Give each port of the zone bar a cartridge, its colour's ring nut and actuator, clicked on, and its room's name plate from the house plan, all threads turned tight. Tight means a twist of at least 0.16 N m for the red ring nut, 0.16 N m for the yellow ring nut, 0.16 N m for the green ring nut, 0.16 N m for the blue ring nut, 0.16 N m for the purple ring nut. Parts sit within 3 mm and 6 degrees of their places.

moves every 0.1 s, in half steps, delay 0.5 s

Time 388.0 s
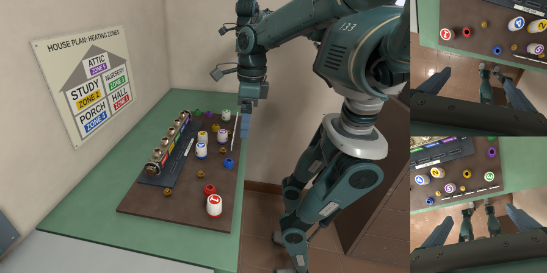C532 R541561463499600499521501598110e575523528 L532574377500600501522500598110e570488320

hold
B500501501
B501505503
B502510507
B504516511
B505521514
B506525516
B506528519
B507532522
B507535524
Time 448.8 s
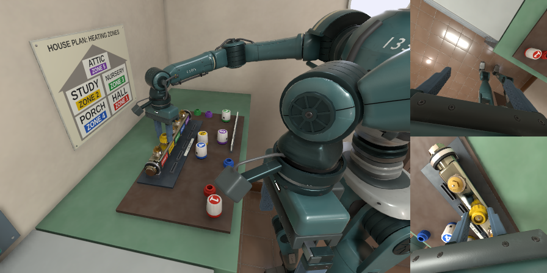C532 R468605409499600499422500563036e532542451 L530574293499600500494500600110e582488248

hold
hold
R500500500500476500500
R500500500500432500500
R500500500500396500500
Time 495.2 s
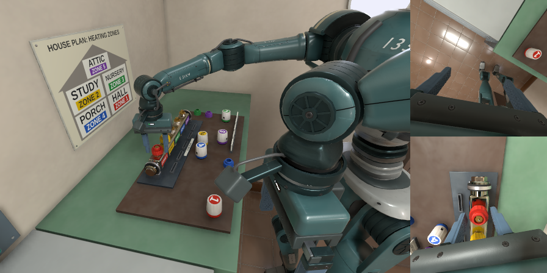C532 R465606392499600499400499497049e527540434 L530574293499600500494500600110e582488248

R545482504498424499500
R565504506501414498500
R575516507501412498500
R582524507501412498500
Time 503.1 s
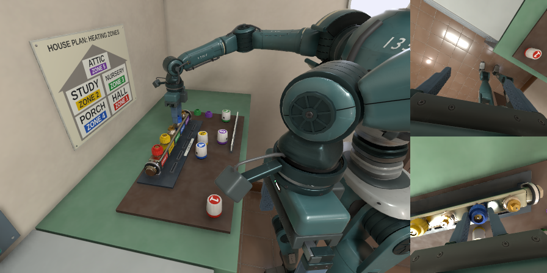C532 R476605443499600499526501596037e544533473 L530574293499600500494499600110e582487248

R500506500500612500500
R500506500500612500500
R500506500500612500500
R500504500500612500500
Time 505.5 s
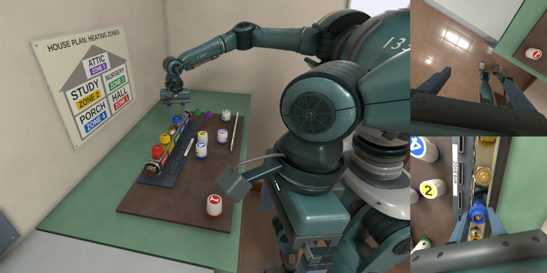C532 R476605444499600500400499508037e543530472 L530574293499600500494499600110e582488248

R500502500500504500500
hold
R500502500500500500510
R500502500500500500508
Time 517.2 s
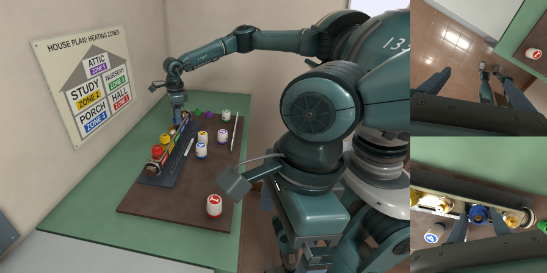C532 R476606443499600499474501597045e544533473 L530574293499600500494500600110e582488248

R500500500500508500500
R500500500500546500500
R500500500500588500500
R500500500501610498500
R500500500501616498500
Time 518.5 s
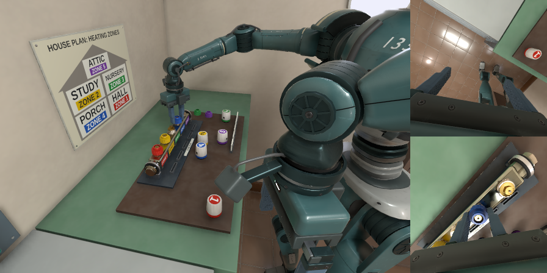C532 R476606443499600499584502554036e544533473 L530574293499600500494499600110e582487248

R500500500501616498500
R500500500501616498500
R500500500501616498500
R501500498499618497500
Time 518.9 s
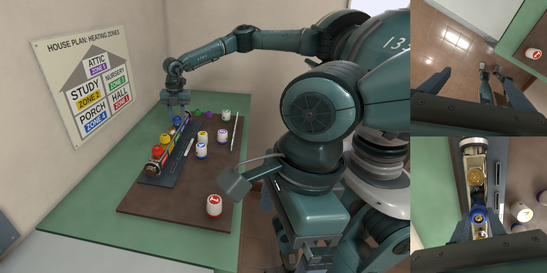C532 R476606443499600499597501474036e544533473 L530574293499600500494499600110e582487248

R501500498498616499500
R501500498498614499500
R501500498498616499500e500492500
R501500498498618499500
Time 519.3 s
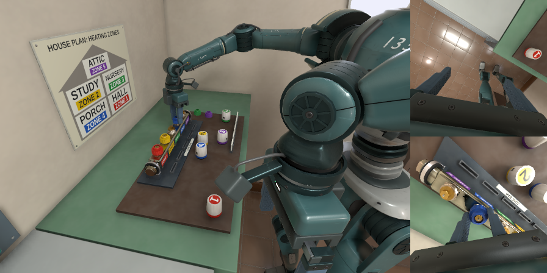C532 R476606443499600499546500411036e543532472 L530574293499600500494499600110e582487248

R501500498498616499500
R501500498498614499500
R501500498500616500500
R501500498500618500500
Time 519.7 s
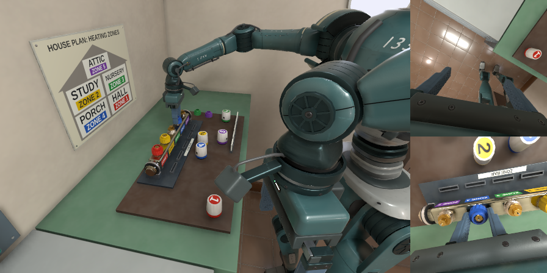C532 R476606443499600500465499406036e543532472 L530574293499600500494500600110e582488248

R501500498500616500500
R500500500500616500500e502492501
R500500500500616500500
R500500500500610500500
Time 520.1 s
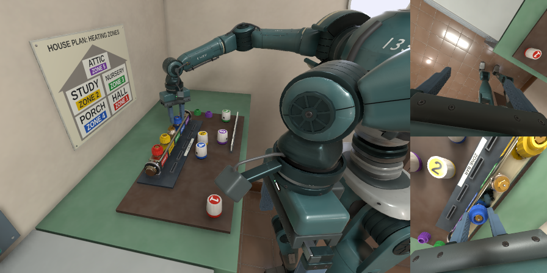C532 R476606444499600500407499463036e543531472 L530574294499600500494500600110e583488248

R500500500500570500500
R500500500500528500500
hold
hold
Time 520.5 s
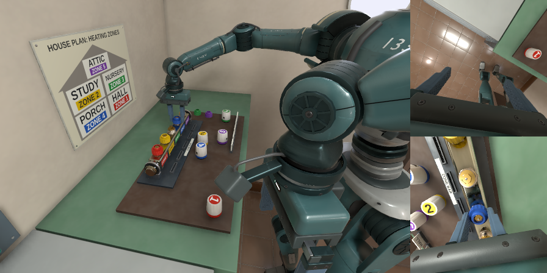C532 R476606444499600499410500544036e543530472 L530574293499600500494499600110e582487248

R500500500500500500510
hold
hold
hold
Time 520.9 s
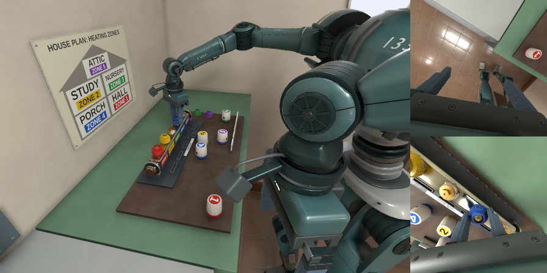C532 R476606444499600499436500577036e543530472 L530574293499600500494500600110e582488248

R500500500500492500500
R500500500500454500500
R500500500500412500500
R500500500500390500500
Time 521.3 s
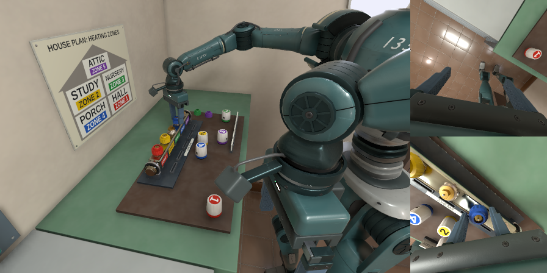C532 R476606443499600499436500577046e543530472 L530574293499600500494500600110e582487248

R500500500500386500500
R500500500500384500500
R500500500500384500500e500498500
R500500500500384500500
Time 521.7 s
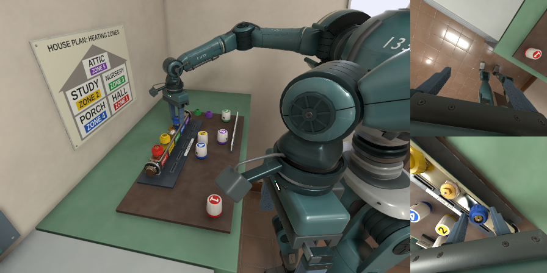C532 R476606443499600499421500561046e543531472 L530574293499600500494500600110e582487248

R498500499500384500500
R500500500498386499500
R500500500498384499500
R500500500500384500500
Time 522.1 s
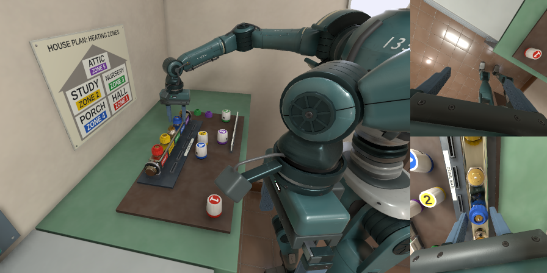C532 R476606443499600499401499484046e543531472 L530574293499600500494500600110e582488248

R500500500499386502500e498494499
R501500498499384502500
R500500500499384502500
R500502500500386500500
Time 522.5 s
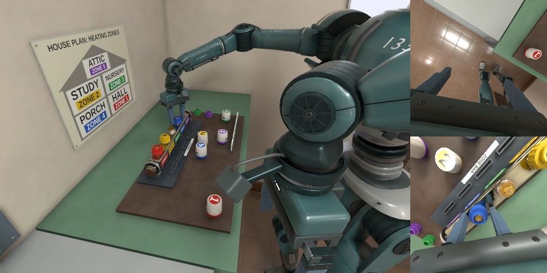C532 R476606443500600499445499416046e543532472 L530574293499600500494500600110e582488248

R500500500500386500500
R500500500500386500500
R500500500500384500500
R500500500500386500500
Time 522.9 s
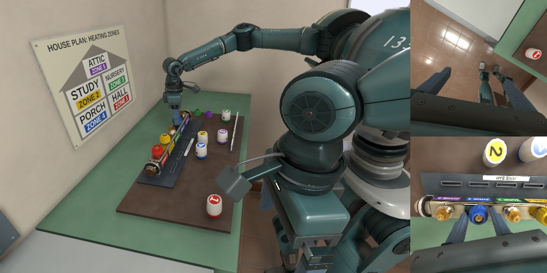C532 R476606443499600499525499403046e543532472 L530574293499600501494499600110e582487248

R500500500500390500500
R502500501500430500500
R500500500500474500500
R500500500
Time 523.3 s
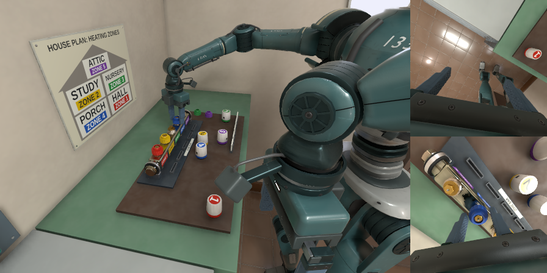C532 R476606443499600499588500452046e544533472 L530574293499600500494499600110e582487248

hold
R500500500500500500460
R500500500500500500460
R500500500500500500460
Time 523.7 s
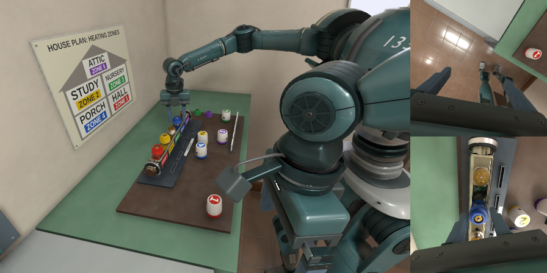C532 R476606443499600499599501512046e544533473 L530574293499600500494499600110e582487248

hold
R500500500500508500500
R500500500500542500500
R500500500500580500500e500492500
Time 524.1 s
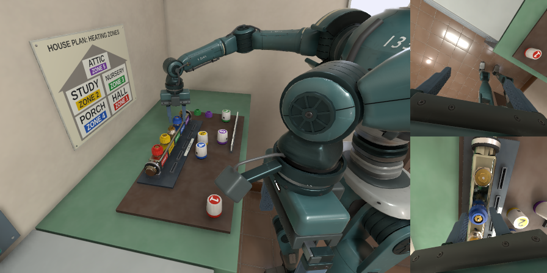C532 R476606443499600499599501513037e544533473 L530574293499600500494500600110e582487248

R500500500500600500500
R500500500500604500500
R502500501500606500500
R502500501501604498500
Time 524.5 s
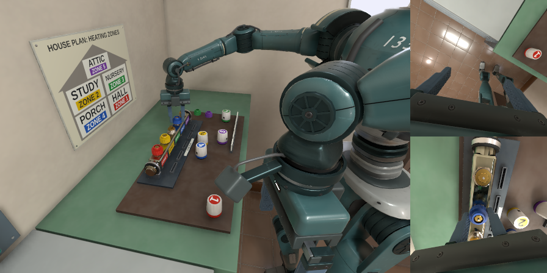C532 R476606443499600499600501508036e544533473 L530574293499600500494499600110e582487248

R502500501501604498500
R502500501500606500500
R502500501500604500500
R502500501500606500500e500490500
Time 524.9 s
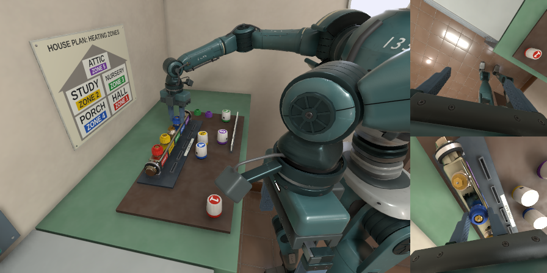C532 R476606443499600499581501441036e544532472 L530574293499600500494500600110e582487248

R502500501500604500500
R502500501500604500500
R502500501500604500500
R502500501500604500500
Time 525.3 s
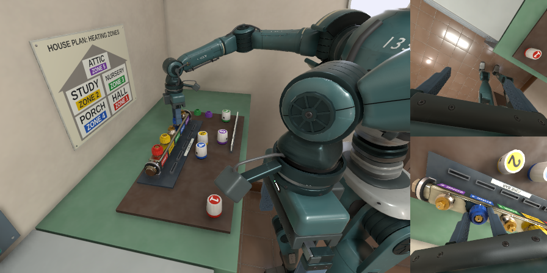C532 R476606443499600499518500402036e544533472 L530574293499600500494500600110e582487248

R503500499500604500500
R503500499500600500500
R503500499500588500500
R503500499500572500500
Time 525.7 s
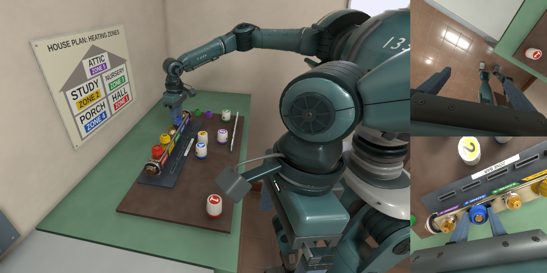C532 R476606443499600499447499415036e543531472 L530574293499600500494500600110e582487248

R501500498500554500500
R501500498500538500500
R501500498500522500500e497492497
hold
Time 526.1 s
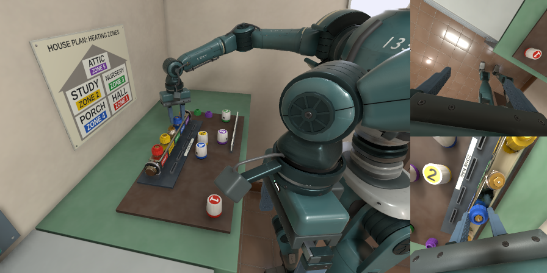C532 R476606444499600499404499473036e543532472 L530574293499600500494500600110e582487248

hold
hold
R500500500500502500513
hold
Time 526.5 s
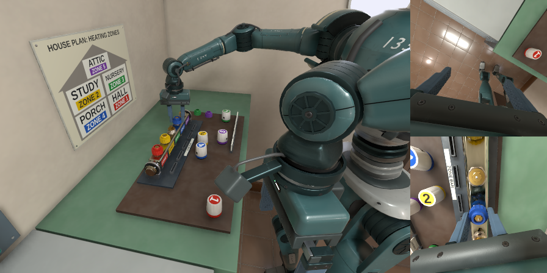C532 R476606444499600499400499507036e543531472 L530574293499600500494500600110e582487248

R500500500
hold
hold
hold
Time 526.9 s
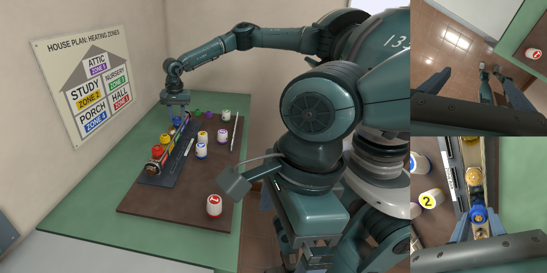C532 R476606444499600499400499508037e543531472 L530574294499600500494500600110e582487248

R500482500
R502466501500498500500
R505452506500482500500
R508448515498462499500
R523464534498438499500
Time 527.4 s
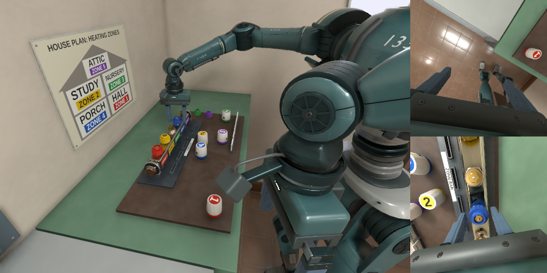C532 R476606443499600499400499509049e543531472 L530574293499600500494500600110e582487248

R535486555500420500500
R547508569500412500500
R551514577500410500500
R553518579501408498500
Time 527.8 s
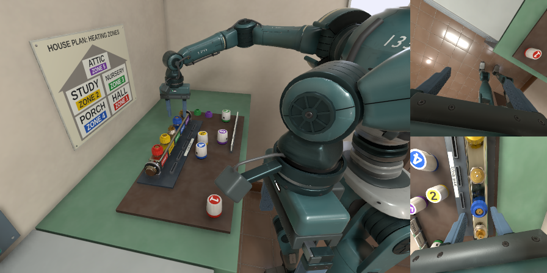C532 R477598445499600499400499496049e545527474 L530574293499600500494499600110e582487248

R553518577501408498500
R553520577500408500500
R553520579498408499500
R553520579498410499500
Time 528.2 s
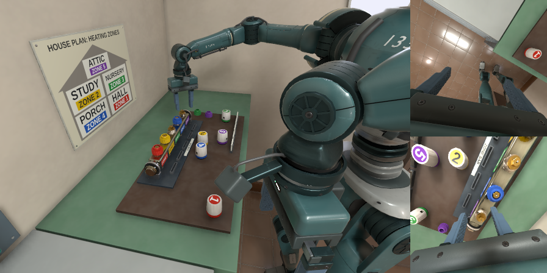C532 R486597458499600499420499440049e556527484 L530574293499600501494499600110e582487248

R551524577500412500500
R547534569500428500500
R542544561500448500500
R530550545500470500500
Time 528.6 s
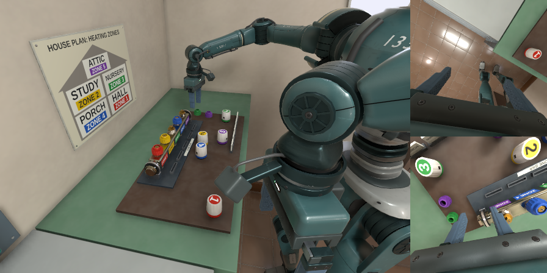C532 R497601475500600499473499404049e568529492 L530574293499600501494499600110e582487248

R517548526
R507538511
R501524503
R500512500
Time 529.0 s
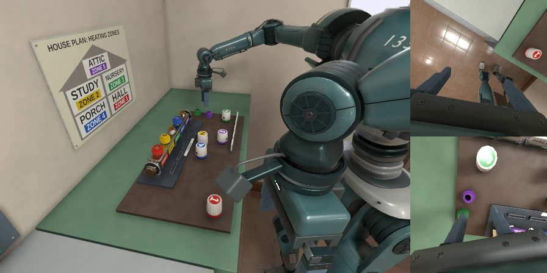C532 R507608489500600499525499403049e578530496 L530574293499600501494499600110e582487248

hold
hold
hold
R500512500
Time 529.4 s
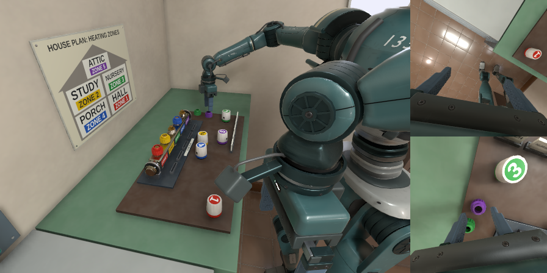C532 R509616493500600499530500405049e579532496 L530574293499600500494499600110e582487248

R500524500
R500532500
R500532500
R502526501
R500516500
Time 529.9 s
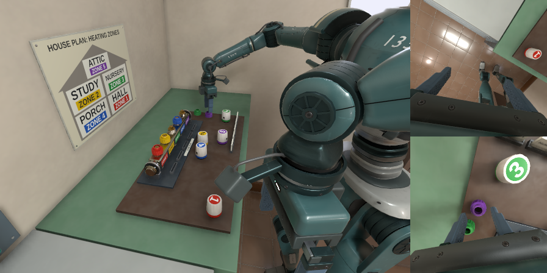C532 R509618493499600500529500404049e578532496 L530574293499600500494499600110e582487248

R500508500
hold
hold
hold
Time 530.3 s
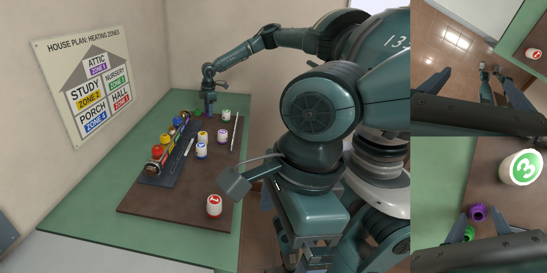C532 R509624493500600499530500404049e576534495 L530574293499600500494500600110e582487248

R500500500500500500460
R500500500500500500460
R500500500500500500460
R500500500500500500460
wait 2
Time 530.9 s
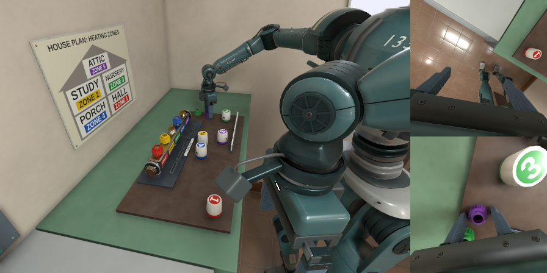C532 R509625493500600499529500404049e576534495 L530574293499600500494499600110e582487248

R500494500
R500482500
R497466497500490500500
R494452494500474500500
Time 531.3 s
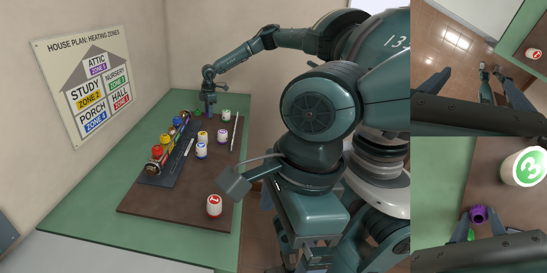C532 R509625493500600499529500404037e576534495 L530574293499600500494499600110e582487248

R486444485500454500500
R479442479500434500500e496484501
R472446470500420500500e482484497
R465450464498416499500
R461458456499416497500
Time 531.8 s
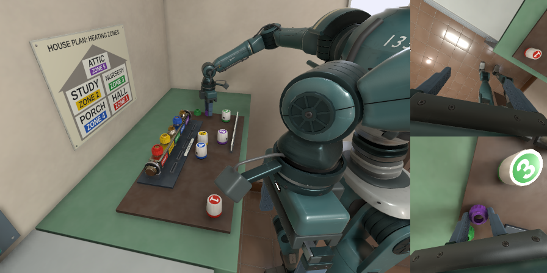C532 R509620493500600500534500406037e578533496 L530574293499600500494500600110e582487248

R455464450500416500500
R452470447500416500500
R452474447500416500500
R450474447500416500500
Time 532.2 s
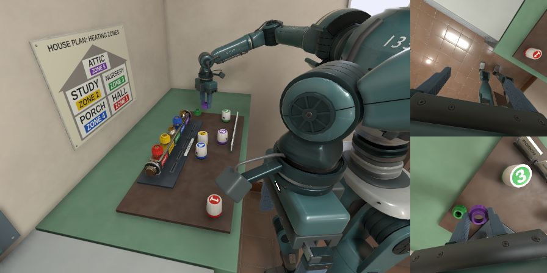C532 R504608488499600500575501433037e575530495 L530574293499600500494500600110e582487248

R450476447500416500500e449488469 Le500500500
R450476447497424501500
R455482450498442499500
R463492459500462500500
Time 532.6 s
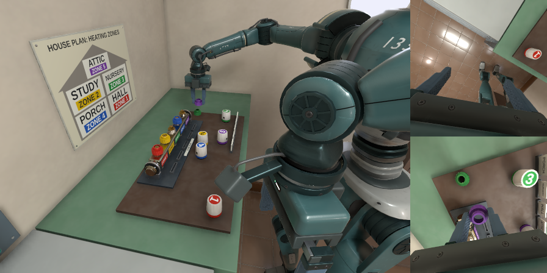C532 R495601477500600500599500488037e566529491 L530574293499600500494500600110e582487248

R472504468
R483512482
R494514494
R498510499
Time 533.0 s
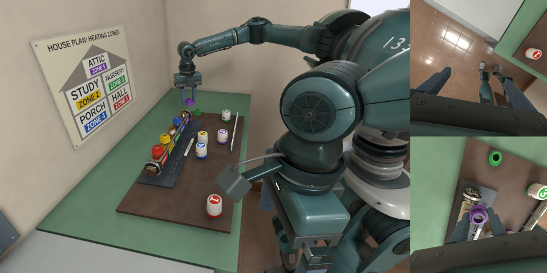C532 R484596466499600499590501543037e555527484 L530574293499600500494500600110e582487248

hold
R500502500
hold
hold
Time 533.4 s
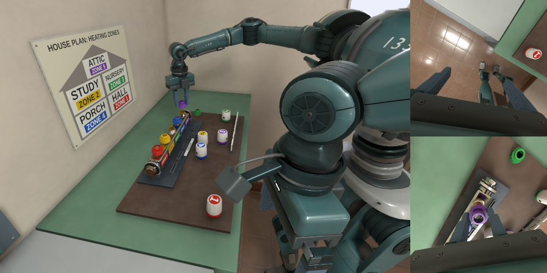C532 R479597460500600500584501554037e551528480 L530574293499600500494500600110e582487248

hold
R502508501
R502516501499500502500
R502522501
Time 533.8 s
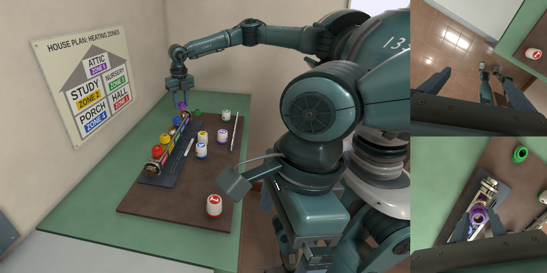C532 R479598460499600500584501554037e551528480 L530574293499600500494500600110e582487248

R500524500
R500524500
R500518500
R500514500
R500512500500502500500
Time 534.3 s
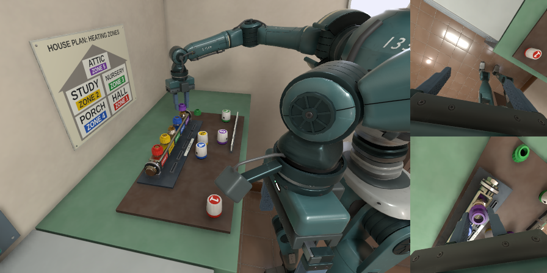C532 R480600460499600499584502554037e551529481 L530574293499600500494500600110e582487248

R500508500500518500500
R500504500498542499500
R500504500498574499500
R500504500500600500500
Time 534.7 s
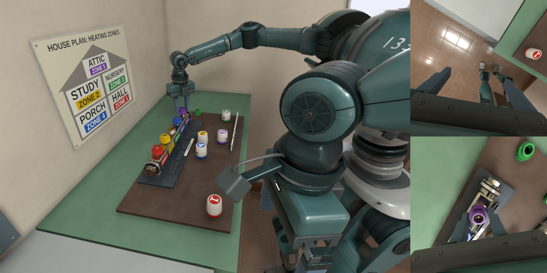C532 R480604460499600499584501554037e551531480 L530574293499600500494499600110e582487248

R500504500500614500500e500494500
R500504500500616500500
R500502500500614500500
R500502500500616500500
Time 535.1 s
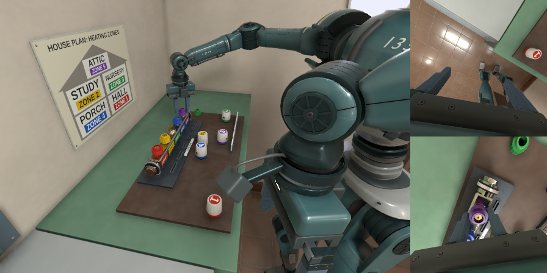C532 R480605460499600499596501528037e551531480 L530574293499600501494499600110e582487248

R500502500500616500500
R500502500500616500500e502496501
R501502498500614500500
R501502498500614500500
